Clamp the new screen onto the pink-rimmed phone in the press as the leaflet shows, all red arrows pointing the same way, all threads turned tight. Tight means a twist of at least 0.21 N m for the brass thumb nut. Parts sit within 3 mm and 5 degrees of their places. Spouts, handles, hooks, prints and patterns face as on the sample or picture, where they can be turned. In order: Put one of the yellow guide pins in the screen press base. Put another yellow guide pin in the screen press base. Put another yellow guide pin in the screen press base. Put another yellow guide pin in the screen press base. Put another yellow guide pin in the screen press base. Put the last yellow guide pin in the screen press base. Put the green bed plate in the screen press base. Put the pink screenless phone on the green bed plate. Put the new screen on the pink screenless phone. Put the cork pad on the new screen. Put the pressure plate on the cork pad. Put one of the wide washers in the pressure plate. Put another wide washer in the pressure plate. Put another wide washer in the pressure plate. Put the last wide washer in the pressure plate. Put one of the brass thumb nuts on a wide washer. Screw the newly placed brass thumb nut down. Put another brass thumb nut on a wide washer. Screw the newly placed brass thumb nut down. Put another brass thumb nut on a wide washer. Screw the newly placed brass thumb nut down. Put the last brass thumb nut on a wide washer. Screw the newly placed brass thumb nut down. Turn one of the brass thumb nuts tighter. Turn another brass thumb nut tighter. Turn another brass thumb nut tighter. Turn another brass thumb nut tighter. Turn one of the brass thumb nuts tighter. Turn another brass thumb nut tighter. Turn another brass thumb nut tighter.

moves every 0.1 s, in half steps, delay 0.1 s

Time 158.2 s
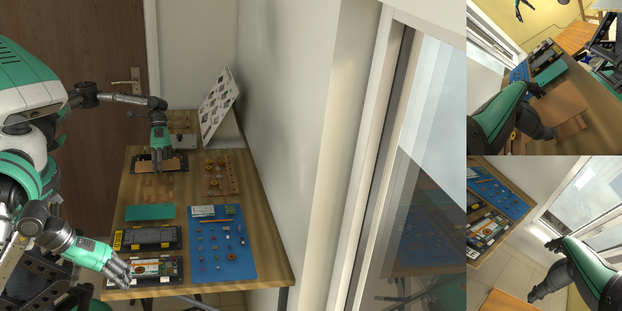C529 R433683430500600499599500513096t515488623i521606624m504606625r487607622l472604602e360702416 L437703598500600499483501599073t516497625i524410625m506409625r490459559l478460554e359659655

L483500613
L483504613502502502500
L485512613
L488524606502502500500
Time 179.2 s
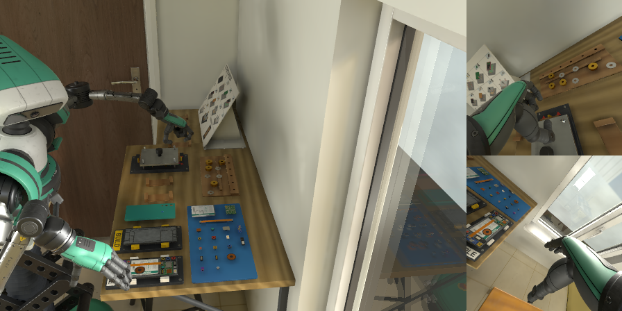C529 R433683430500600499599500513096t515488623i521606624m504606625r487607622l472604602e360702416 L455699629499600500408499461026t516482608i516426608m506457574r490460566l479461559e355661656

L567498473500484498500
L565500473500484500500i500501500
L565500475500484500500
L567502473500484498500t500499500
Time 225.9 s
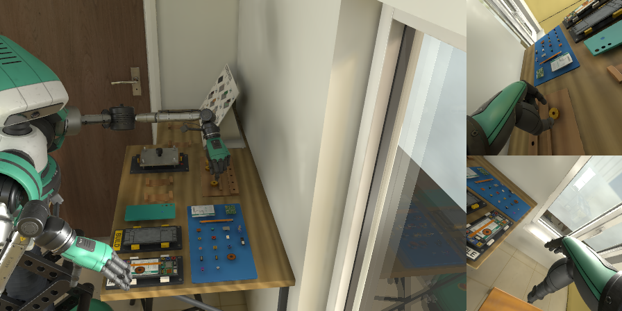C529 R434683430500600499599500513096t515488623i521606624m504606625r487607622l472604602e360702416 L490715597500600500461500592019t515477625i515430626m506456574r490460566l479461559e401672627

hold
L500500502
hold
hold
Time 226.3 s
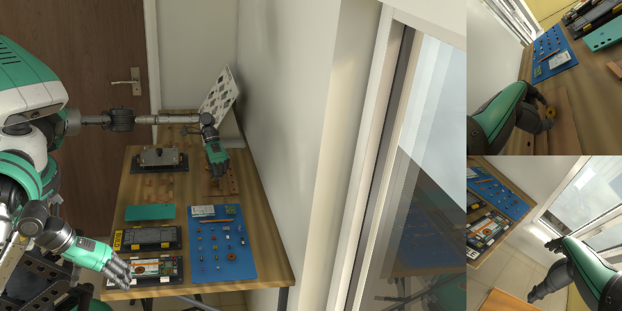C529 R433683430500600499599500513096t515488623i521606624m504606625r487607622l472604602e360702416 L490717597500600500461500592019t515477625i515430626m506456574r490460566l479461559e400673627

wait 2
L500506500
L500516498
L500522498
L500520500
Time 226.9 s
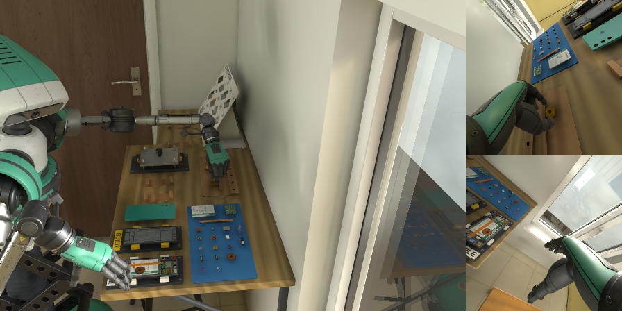C529 R433683430500600499599500513096t515488623i521606624m504606625r487607622l472604602e360702416 L490719597500600500461500592019t515477625i515430626m506456574r490460566l479461559e400673627

L500516502
L498512500
hold
hold
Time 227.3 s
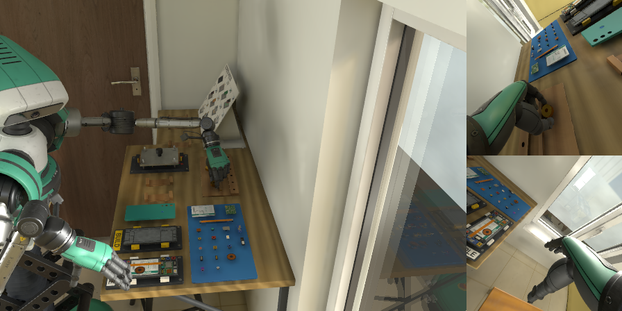C529 R434683430500600499599500513096t515488623i521606624m504606625r487607622l472604602e360702416 L490723597500600500461500592019t515477625i515430626m506456574r490460566l479461559e400675626

hold
Lt500494500i500506500
hold
Lt500494500i500506500
Lt500494500i500506500
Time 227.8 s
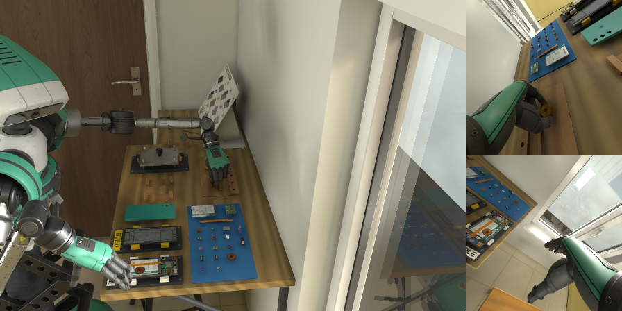C529 R433683430500600499599500513096t515488623i521606624m504606625r487607622l472604602e360702416 L490723597500600500461500592013t515473625i516434626m506456574r490460566l479461559e400675626

Lt500495499i500505499
Lt501491497i501509497m500500497r500500498l500499498
Lt501487496i502512496r500500497l501499497
Lm500500497
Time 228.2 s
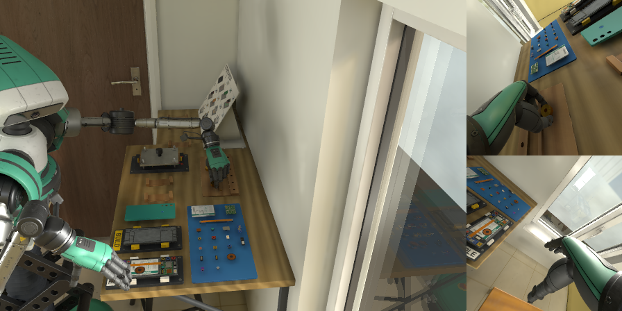C529 R433683430500600499599500513096t515488623i521606624m504606625r487607622l472604602e360702416 L490723597500600500461500592011t515472625i515436626m506456573r490460565l478461558e400675626

Lt501486497i502512497m500500497r500500497l501499497
Lt501487497m500500497r500500497
Lm500500497l500500498
Li501513496m500500497r500500497l500500498
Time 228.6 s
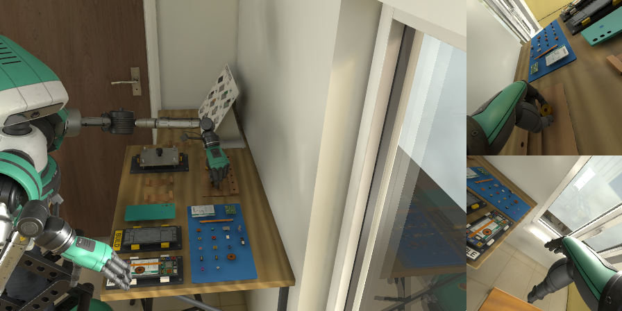C529 R433683430500600499599500513096t515488623i521606624m504606625r487607622l472604602e360702416 L490723597500600500461500592010t515471625i516436626m507456569r490460561l479460555e400675626

hold
Lt500494498i500507498m500500499r500500499
Lt500499500i501500500m500500502r500500502l500500501
Lt500501500i501499500m500500502r500500502
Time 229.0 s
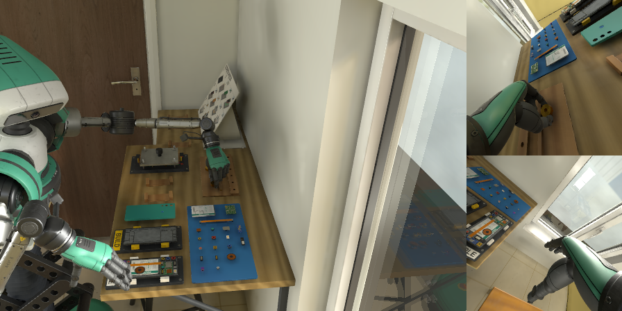C529 R433683430500600499599500513096t515488623i521606624m504606625r487607622l472604602e360702416 L490723597500600500461500592011t515472625i515436626m507456567r490460559l479460553e400675626

Lt500501500i501498500
Lt500502500i500498500
Lt500503500i500497500
Lt500505500i499495500m500500502r500500502l500500502
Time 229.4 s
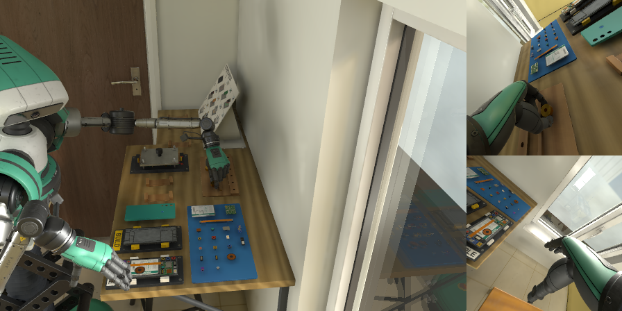C529 R433683430500600499599500513096t515488623i521606624m504606625r487607622l472604602e360702416 L490723597500600500461500592014t515474625i516433626m507456569r490460561l478460554e400675626

Lt500505500i499497500r500500503l501501504
Lm500500502r500499503
Lt500501500m500500502r500500502
Lt500499500m500500502r500500502l500500502
Lm500500502
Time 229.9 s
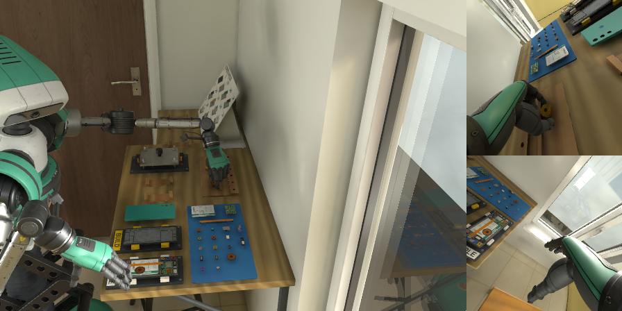C529 R433683430500600499599500513096t515488623i521606624m504606625r487607622l472604602e360702416 L490723597500600500461500592021t515479625i515429626m507456572r490460564l479461558e400675626

Lm500500502
L500498500r500500501
L500494500
L500488500t500499500
L500482500e502486502
L500476500
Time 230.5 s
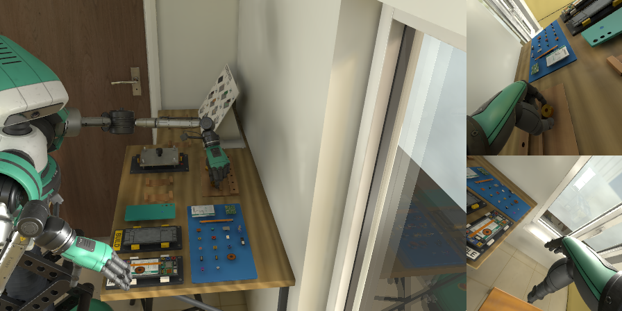C529 R434683430500600499599500513096t515488623i521606624m504606625r487607622l472604602e360702416 L490722597500600500461500592020t515477625i515429626m507456574r490460566l479461560e400675626

L500478500
L498486500
L500492500
L500496500
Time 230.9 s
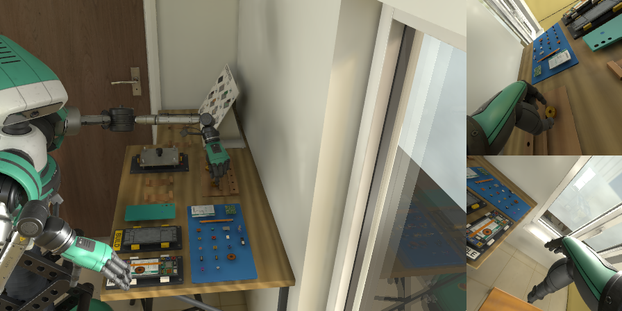C529 R433683430500600499599500513096t515488623i521606624m504606625r487607622l472604602e360702416 L490718597500600500461500592019t515477625i515429626m507456574r490460566l479461560e400672627

hold
hold
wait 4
L500508500
L500516498
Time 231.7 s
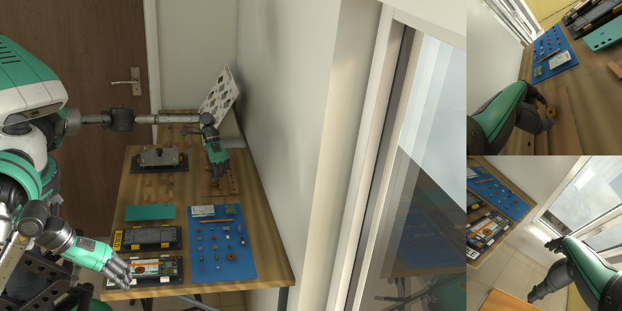C529 R434683430500600499599500513096t515488623i521606624m504606625r487607622l472604602e360702416 L490717597500600500461500592019t515477625i515429626m507456574r490460566l479461560e400672627

L500522498
L500522500
L500518500
L500512500
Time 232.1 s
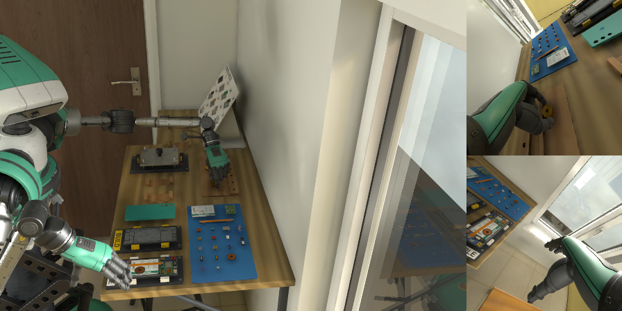C529 R434683430500600499599500513096t515488623i521606624m504606625r487607622l472604602e360702416 L490722597500600500461500592019t515477625i515429626m507456574r490460566l479461560e400674626

L500506500
hold
Lt500496500i500505500
Lt500494500i500507500
Li500508500
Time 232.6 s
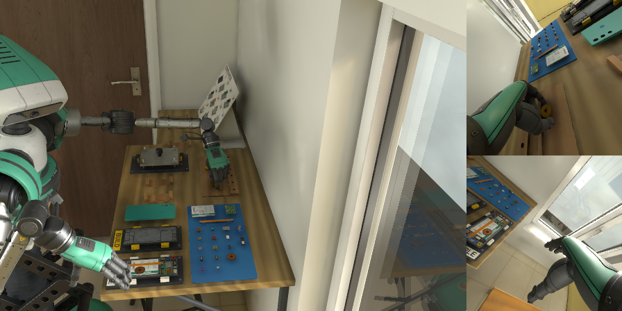C529 R433683430500600499599500513096t515488623i521606624m504606625r487607622l472604602e360701416 L490723597500600500461500592018t515477625i515430626m507456574r490460566l479461560e400674626

Lt500493499i501508499
Lt500498499i500504499
Lt500493498i501507498r500500499
Lt501489497i502510497m500500497r500500497l500500498
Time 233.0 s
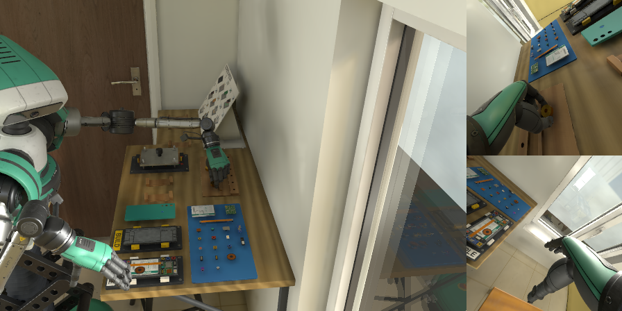C529 R433683430500600499599500513096t515488623i521606624m504606625r487607622l472604602e360702416 L490723597500600500461500592013t515474625i515436626m507456574r490460566l479461560e400674626

Lt501485496i502513496l501500497
Lt501486497m500500497r500500497
Lt501487497m500500497r500500497l501499497
Lm500500497
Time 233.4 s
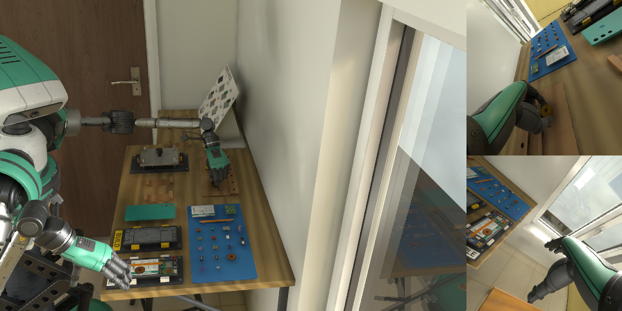C529 R433683430500600499599500513096t515488623i521606624m504606625r487607622l472604602e360702416 L490723597500600500461500592011t515473624i515437626m507456571r490460563l479461557e400674626

Lm500500497r500500497l500500498
Lm500500497r500500497l500500498
L500498500
L500482500m500500497r500499497l500500498
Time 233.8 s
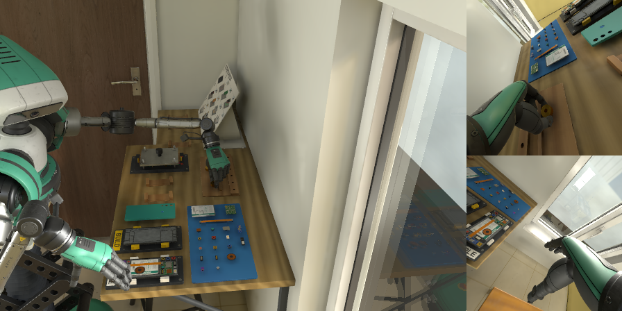C529 R433683430500600499599500513096t515488623i521606624m504606625r487607622l472604602e360702416 L490723597500600500461500592011t515473624i515437626m507456567r491460560l479460554e400674626

L500458500
L498428502m500500497r499499498l500499498
L492408506
L471408521e481466535
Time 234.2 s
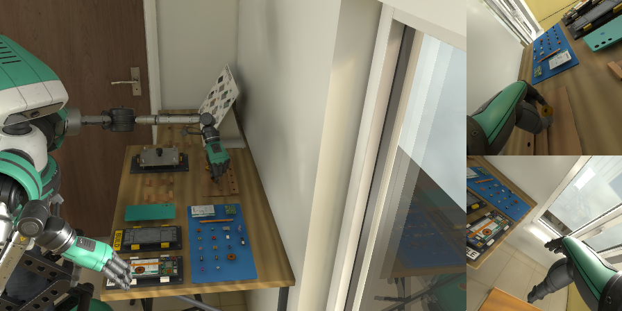C529 R434683430500600499599500513096t515488623i521606624m504606625r487607622l472604602e360702416 L490715597500600500461500592011t515473624i515437626m507456564r490459557l479460552e400672627

L444422538m499499499r500498499l500499499e456474556
L422448557e431486571
L409470566
L405492570500500502500
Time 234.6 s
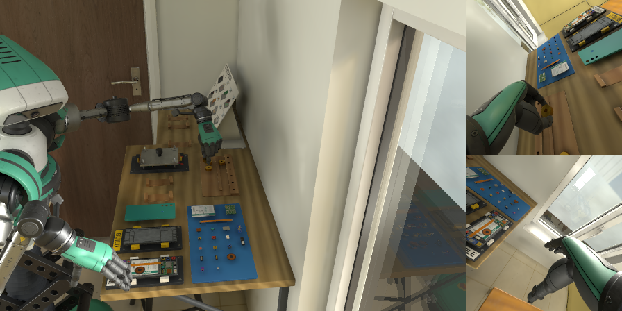C529 R434683430500600499599500513096t515488623i521606624m504606625r487607622l472604602e360701416 L480699604501600500460500592012t515473624i515437626m506455563r490458556l478458551e392666637

L405498568
L405506568
L407512566
L424528555
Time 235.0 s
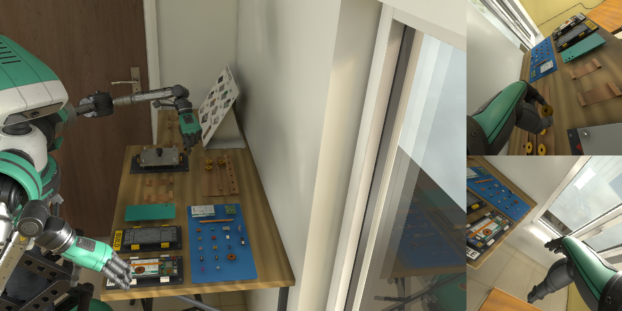C529 R434683430500600499599500513096t515488623i521606624m504606625r487607622l472604602e360702416 L461698618501600500460500592012t515473624i515437626m506455562r490457556l478458551e372666650

L446542540
L473544521
L492536506
L500522500
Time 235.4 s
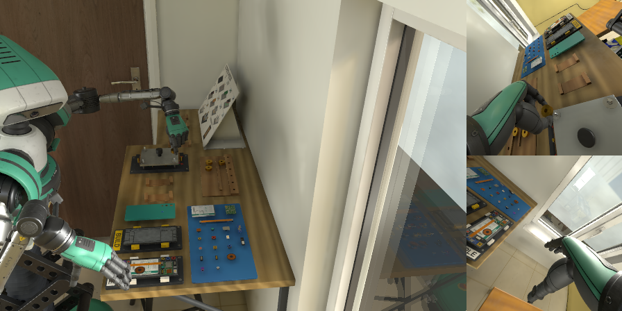C529 R433683430500600499599500513096t515488623i521606624m504606625r487607622l472604602e360702416 L449706627500600500460501592012t515473624i515437626m506455562r490457556l478458551e359665654

hold
hold
hold
hold
hold
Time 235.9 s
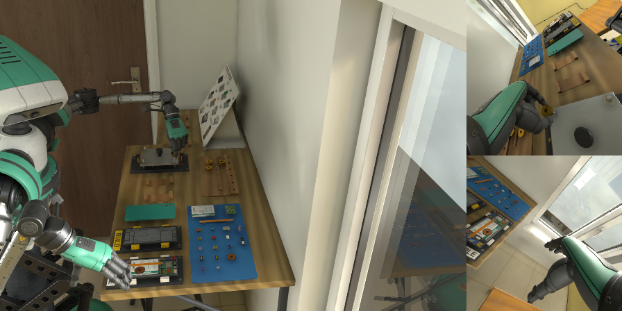C529 R434683430500600499599500513096t515488623i521606624m504606625r487607622l472604602e360702416 L449708627500600500460500592012t515473624i515437626m506455562r490457556l478458551e359666654

hold
L498502500
L496504500
L498506500
L500506500
L500508500
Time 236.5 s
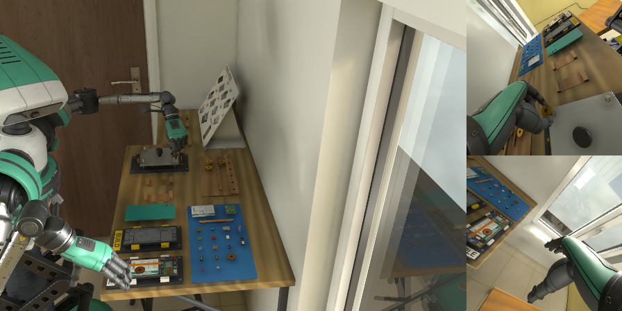C529 R433683430500600499599500513096t515488623i521606624m504606625r487607622l472604602e360702416 L449709627500600500460500592012t515473624i515437626m506455562r490457556l478458551e359666654

L500508500
L500506500
hold
hold
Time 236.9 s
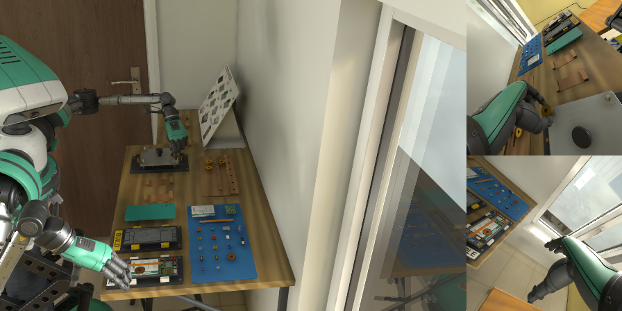C529 R433683430500600499599500513096t515488623i521606624m504606625r487607622l472604602e360702416 L449711627500600499460501592012t515473624i515437626m506455562r490457556l478458551e359666654

hold
hold
L500496500
L500492500
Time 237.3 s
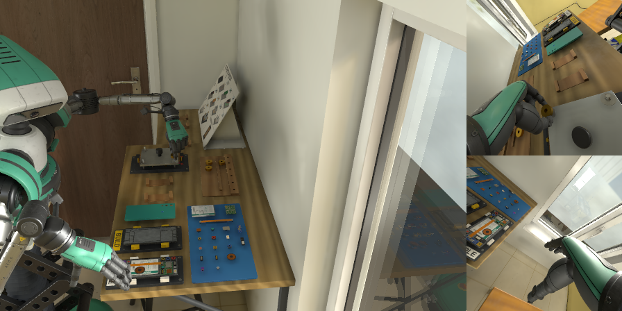C529 R433683430500600499599500513096t515488623i521606624m504606625r487607622l472604602e360702416 L449711627500600499460501592012t515473624i515437625m506455562r490457556l478458551e359666654

L500490500
L500490500
hold
hold
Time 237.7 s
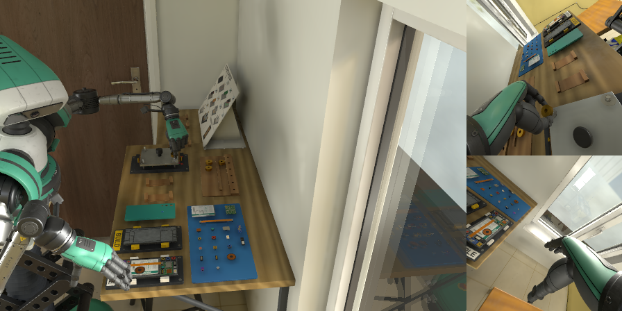C529 R433683430500600499599500513096t515488623i521606624m504606625r487607622l472604602e360702416 L449709627500600500460500592012t515473624i515437626m506455562r490457556l478458551e359666654

hold
hold
hold
L500498500
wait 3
L500502500
hold
L500504500
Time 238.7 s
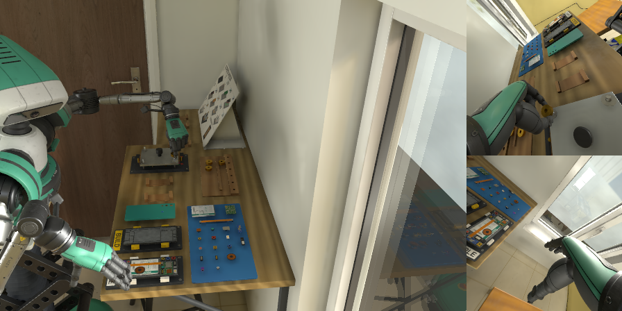C529 R433683430500600499599500513096t515488623i521606624m504606625r487607622l472604602e360702416 L449709627500600500460500592012t515473624i515437626m506455562r490457556l478458551e359666654

L500504500
L500508500
L500510500
hold
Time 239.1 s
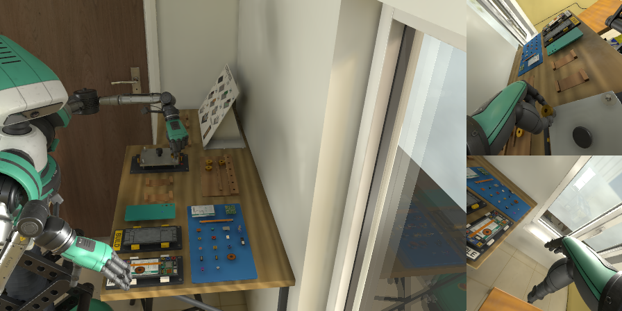C529 R433683430500600499599500513096t515488623i521606624m504606625r487607622l472604602e360702416 L449710627500600500460500592012t515473624i515437626m506455562r490457556l478458551e359666654

Lt503487497
hold
hold
hold
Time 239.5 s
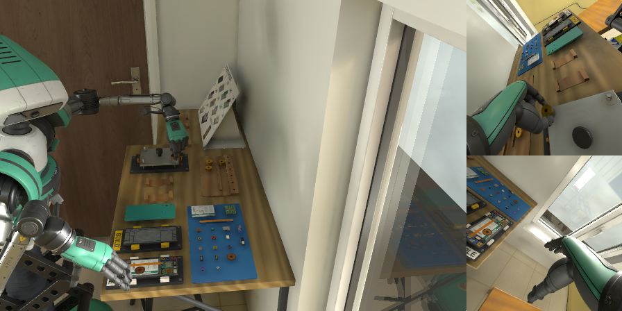C529 R434683430500600499599500513096t515488623i521606624m504606625r487607622l472604602e360702416 L449711627500600500460500592012t516473624i515437626m506455562r490457556l478458551e359667654

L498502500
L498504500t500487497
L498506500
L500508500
